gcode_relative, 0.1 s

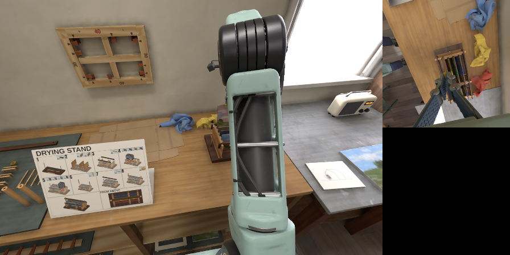R 588 -134 339, 0 -7 -100, 100 1 0, 3. Base. Camera 2 122 746, 74 -11 -67, -15 -99 0

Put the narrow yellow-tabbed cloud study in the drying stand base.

G91 G1 X0.4 Y-23.5 Z7.1 A0.0 B0.0 C0.0 S0.0
